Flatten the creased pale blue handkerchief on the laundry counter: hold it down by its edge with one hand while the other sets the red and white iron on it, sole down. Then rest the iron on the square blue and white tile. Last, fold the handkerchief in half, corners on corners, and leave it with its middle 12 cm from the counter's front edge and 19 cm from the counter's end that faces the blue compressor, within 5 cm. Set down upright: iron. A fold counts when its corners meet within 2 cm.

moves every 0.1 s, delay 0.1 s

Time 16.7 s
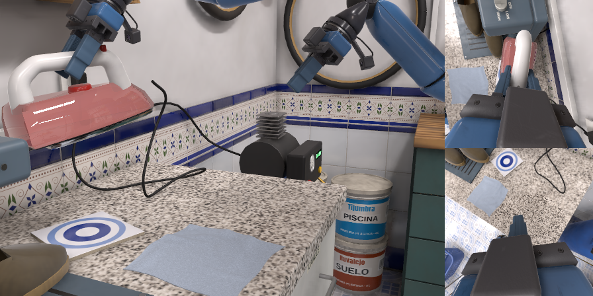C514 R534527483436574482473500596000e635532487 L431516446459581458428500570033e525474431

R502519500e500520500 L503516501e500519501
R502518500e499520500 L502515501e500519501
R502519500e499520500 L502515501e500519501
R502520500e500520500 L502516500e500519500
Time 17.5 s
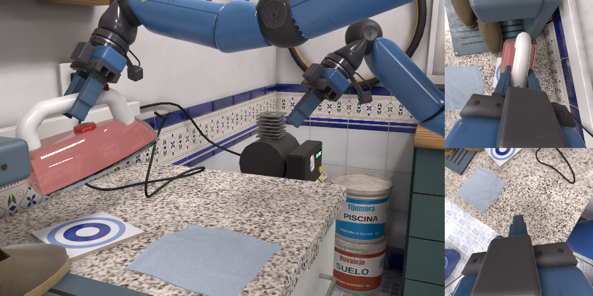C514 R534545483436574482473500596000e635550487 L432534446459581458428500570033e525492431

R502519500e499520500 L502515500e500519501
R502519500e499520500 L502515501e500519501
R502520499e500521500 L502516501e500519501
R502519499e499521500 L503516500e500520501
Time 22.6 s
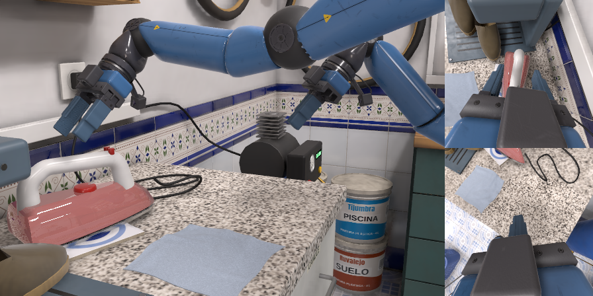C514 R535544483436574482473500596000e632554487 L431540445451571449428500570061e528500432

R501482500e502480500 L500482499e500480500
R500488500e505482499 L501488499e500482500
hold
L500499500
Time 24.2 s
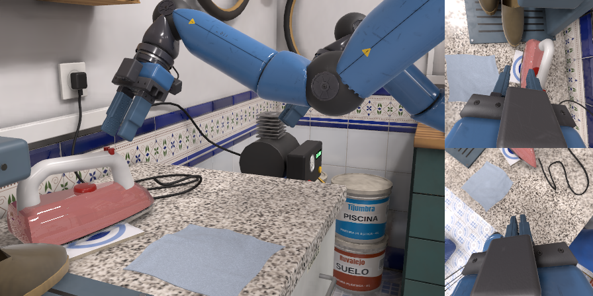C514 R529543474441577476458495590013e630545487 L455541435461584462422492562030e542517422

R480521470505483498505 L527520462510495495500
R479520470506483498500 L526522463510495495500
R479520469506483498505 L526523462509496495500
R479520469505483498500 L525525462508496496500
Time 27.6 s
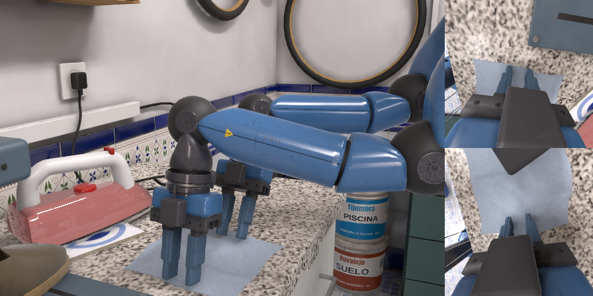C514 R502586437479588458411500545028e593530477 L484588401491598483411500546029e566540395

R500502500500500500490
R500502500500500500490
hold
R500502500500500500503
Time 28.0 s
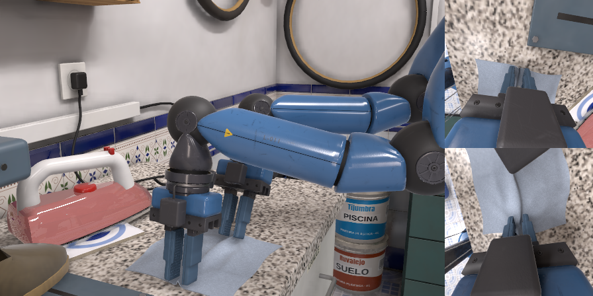C514 R502586437478588458411500546018e593530477 L484588401491598483411500546020e566540395

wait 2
R500502501501500499494 L500502500500500500492
hold
R500502500500500500490
R500502500500500500490
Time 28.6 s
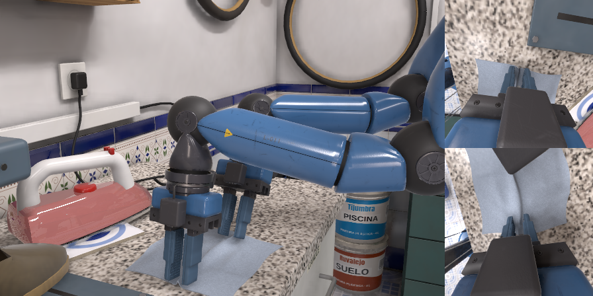C514 R502586437479588458411500546021e593530477 L484588401491598483411500546020e566540395

hold
R500502500500500500503
L500502500500500500493
hold
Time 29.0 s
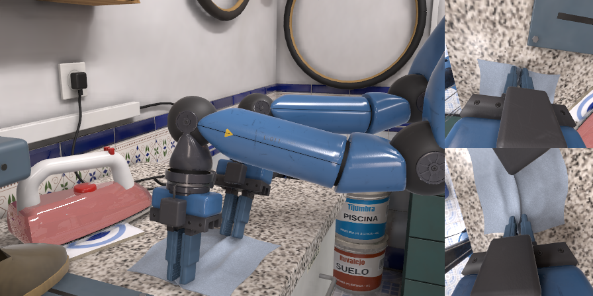C514 R502586437478588458411500546014e593531477 L484588401491598483411500546012e566540395

L500502500500500500509
hold
hold
hold
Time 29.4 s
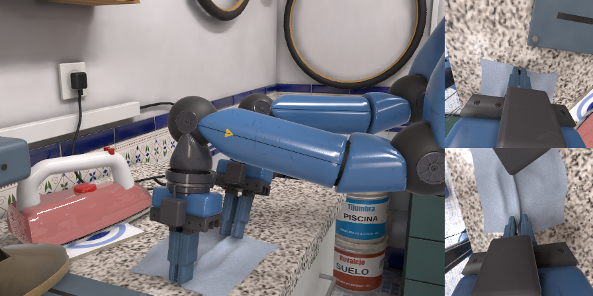C514 R502586437478588458411500546014e593531477 L484588401491598483411500546007e566540395

L500502499
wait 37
R500502500501500499493 L500502499500500499494
hold
R500502500500500500500 L500502499500500500500
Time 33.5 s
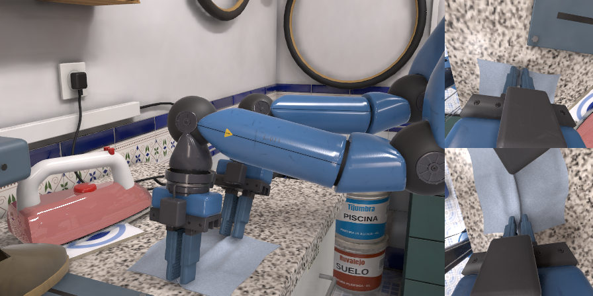C514 R502586437478588458411500546014e593530477 L484588401491598483411500546013e566540395

hold
hold
R500502501500500500504 L500502500500500500503
R500502501500500500495 L500502500500500500495
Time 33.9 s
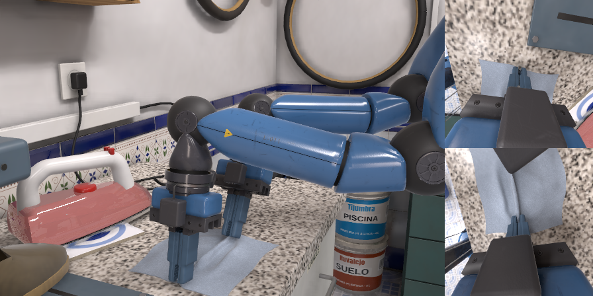C514 R502586437478588458411500546005e593530477 L484588401491598483411500546005e566540395

hold
R500502500
hold
hold
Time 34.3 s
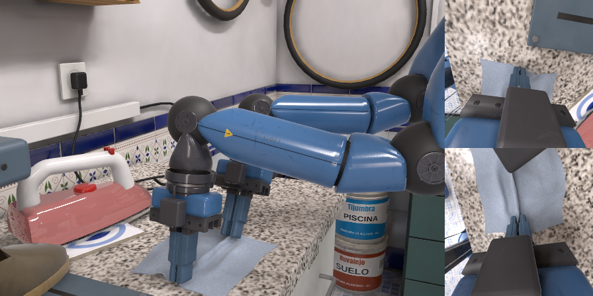C514 R502586437478588458411500546007e593531477 L484588401491598484411499546002e566540395

hold
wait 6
R500489501501500501500 L500488500500500501500
R500475501502500503500 L500474500501500503500
R500465500503500504500 L500465500502500504500
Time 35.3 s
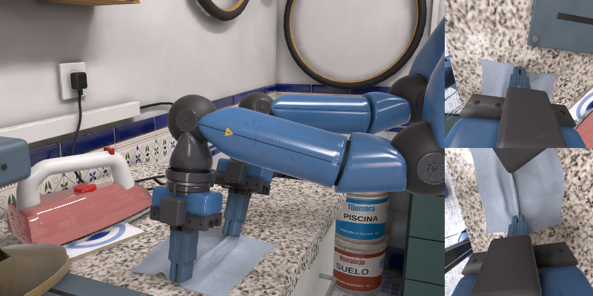C514 R502585437477588458411499546002e594531477 L484586401490598484411499546002e567540395

R502462500503500504500 L501463500503500504500
R503462506503500505500 L502463506503500505500
R504466514503500505500 L504466514503500505500
R507477528502499504500 L508477528502499504500
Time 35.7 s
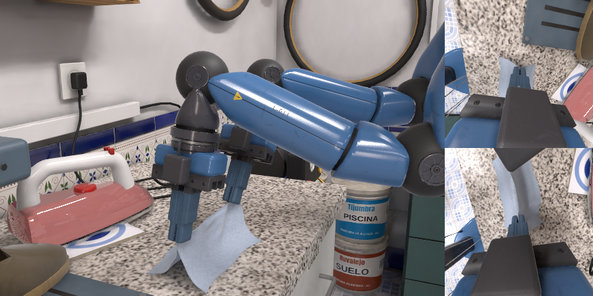C514 R502568438471588462412490546002e596532477 L484570402483598488412491546002e567540394

R510488540501499503500 L512487540501499503500
R512495547501499503500 L514495546501499503500
R513499548501499502500 L514498547502499503500
R513501547501499502500 L514500547502499502500
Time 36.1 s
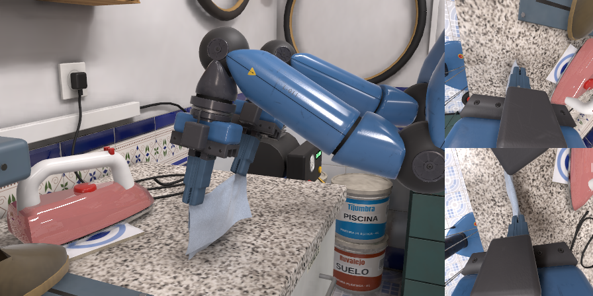C514 R506561454467587464412484544002e601536482 L488563418478597489412485544002e569540399

R513501546502499503500 L514500546502499502500
R513501546502499503500 L514501546502499502500
R513500547502499502500 L514500546502499503500
R512500547502499502500 L514500546
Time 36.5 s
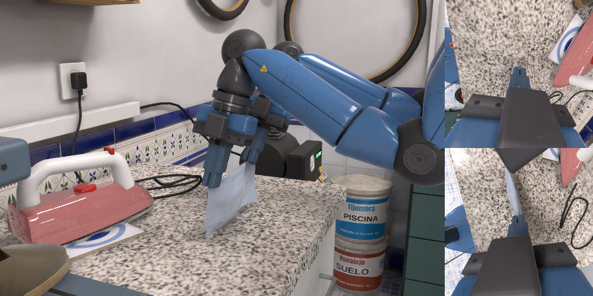C514 R512562475464586465412480543002e608539489 L494563439475596491411481542002e570539406

R513501547501499502500 L514500547501499502500
R513501546501499502500 L514500546502499502500
R512500543502499502500 L513500543502499503500
R509500534 L511500533
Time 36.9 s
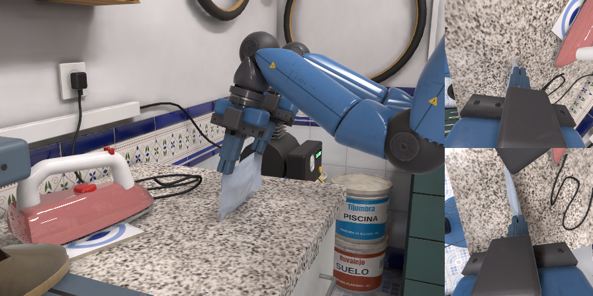C514 R517562496461586466412477541002e612540495 L500563460471595492412477540002e571537414

R506500523501500501500 L508500522501500501500
R503500511 L503500511
hold
hold
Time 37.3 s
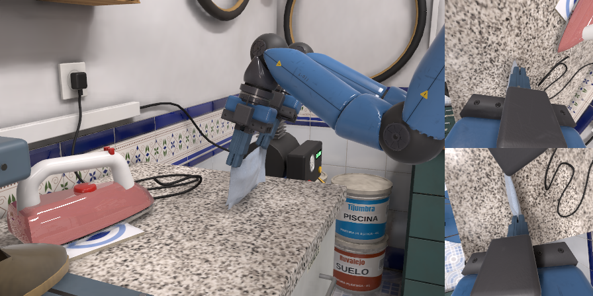C514 R520562508460585467412475540002e613540499 L503563471469595493412474540002e571536419

hold
hold
R505511498502500504500 L505511498502500504500
R510522496503500508500 L510522496504500508500
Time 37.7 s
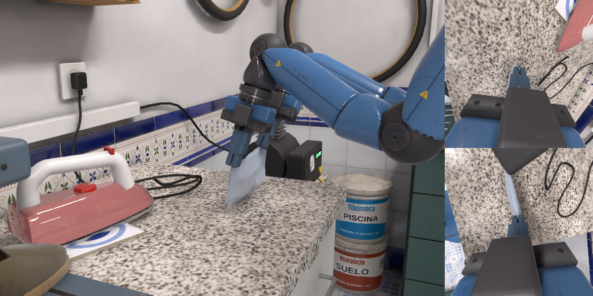C514 R520562507460586467412475540002e613540499 L503563471469595493412474540002e571536419

R515524493504500509500 L515524493504500509500
R519520491504500509500 L519520491504500509500
R521519490504500509500 L520519490504500508500
R520518490504500508500 L520518490504500508500
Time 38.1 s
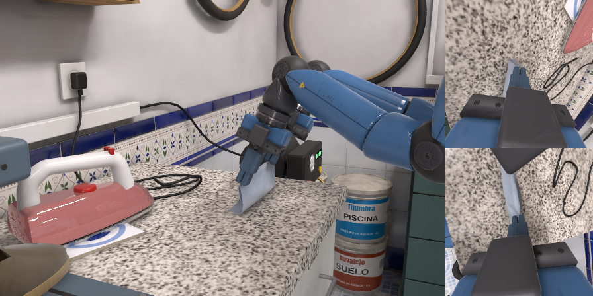C514 R526572505450582471416462538002e627544493 L509573468458591498416462538002e582542409

R519517491503500507500 L519517491504500507500
R518515492503500507500 L518515492503500507500
R518513492503500507500 L518513492503500506500
R518512491503500506500 L518512492503500506500
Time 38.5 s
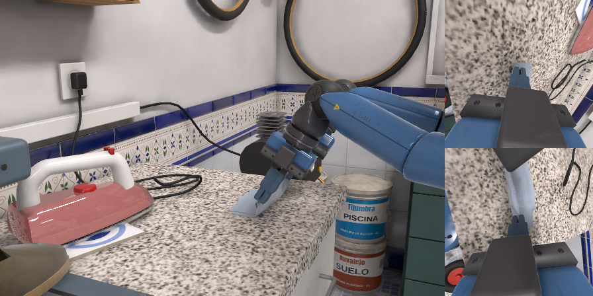C514 R535579501441577475421451536002e643546486 L518580464448585503421450535002e592545397

R517511492503500506500 L517511492503500506500
R516510493503500506500 L516510492502500505500
R510506496 L509506495501500503500
L502502499
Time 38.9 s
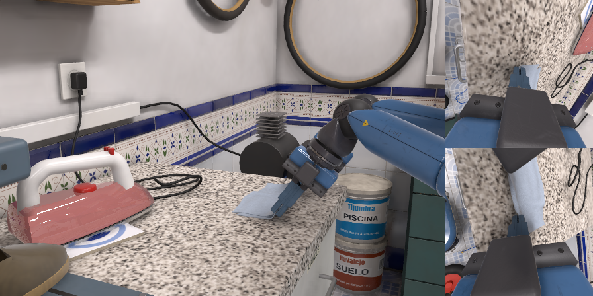C514 R542584498434572478426442533002e655545481 L525585461440580506426442533002e599546388

hold
hold
L500500500
hold
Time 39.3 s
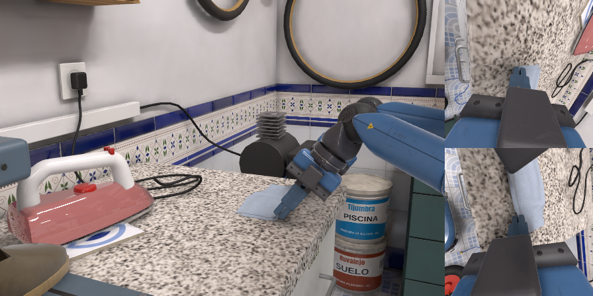C514 R543585497434572479426441533002e657545481 L526586461440580506426442533002e599546387

hold
R500500499
L501500500
R500500500
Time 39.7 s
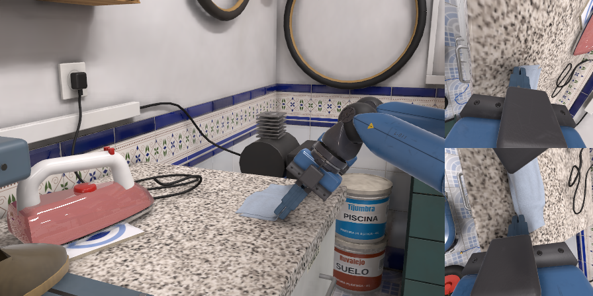C514 R543585497434572479426441533002e657545481 L526586460440580506426441533002e599546387

hold
hold
R500499500500500500514 L500499499500500500514
L500498500
R500499500
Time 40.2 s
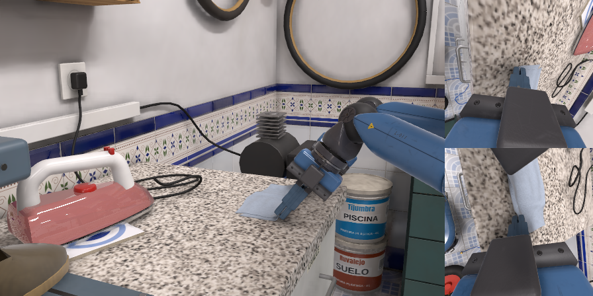C514 R543585497434572479426442533002e657545481 L526586460440580506426442533002e599546387

R500498500 L500499500
L500498500
R501498500 L501497500
R505493501 L505492499
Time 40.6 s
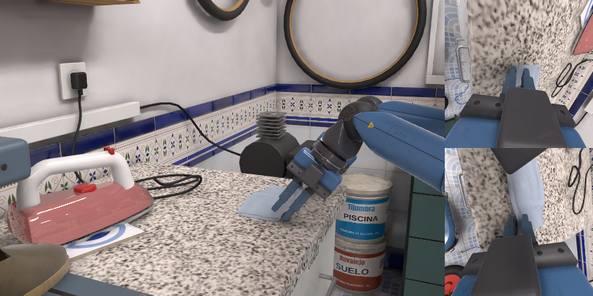C514 R543584497434572479426441533016e656545481 L526585460440580506426442533016e599546387

R510488503500500500505 L509487498500500500505
R512485504 L509484496
R512481504500500500527 L508480494500500500522
R511472505 L504472489
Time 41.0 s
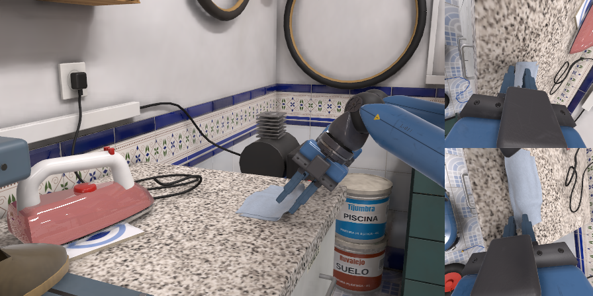C514 R547580498434572479426441533016e659544479 L529580460440580506426442533021e600546385

R511464505500500500540 L500464484500500500531
R511459506500500500532 L499460481
R511459506500500500531 L499460481500500500523
R510465505 L499466483
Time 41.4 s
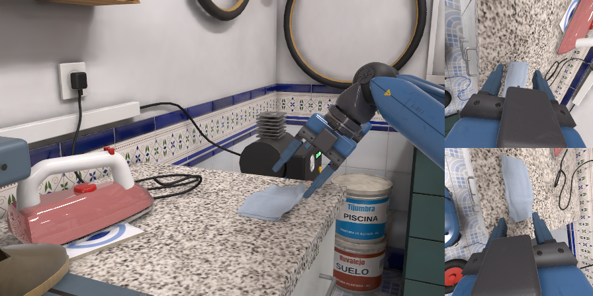C514 R552565501433572479426441533063e659544478 L530565453440580507426441533066e601546383

R508473504 L499475487
R504485502 L499486493
hold
R499499500
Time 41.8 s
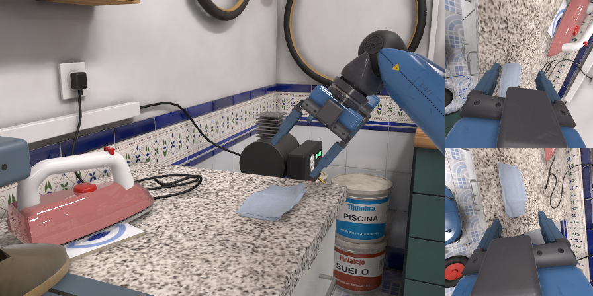C514 R555553503433572479426441533080e657544478 L530554448440580507426441533080e601546384

hold
R500500500
hold
L500500501
hold
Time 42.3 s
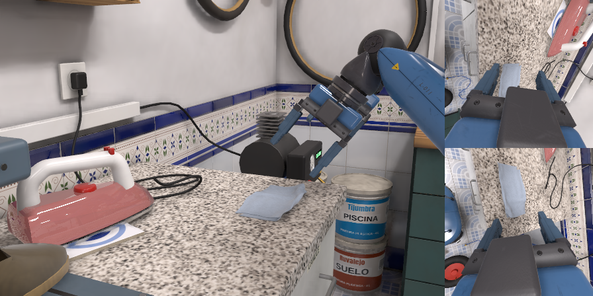C514 R555553503433572479426441533080e657544478 L530554448440580507426441533080e601546384

hold
hold
hold
hold
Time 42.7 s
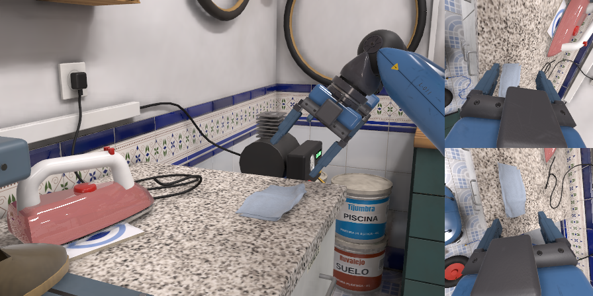C514 R555553503433572479426441533080e657544478 L530554448440580507426441533080e601546384

hold
hold
hold
hold
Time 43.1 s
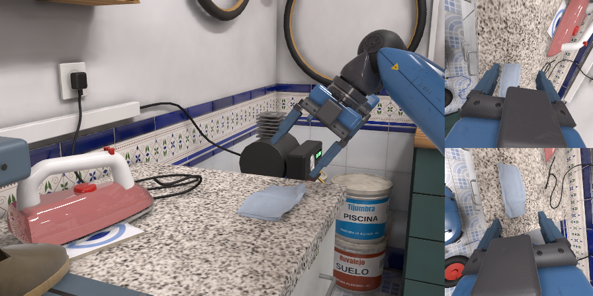C514 R555553503433572479426441533080e657544478 L530554448440580507426441533080e601546384

done
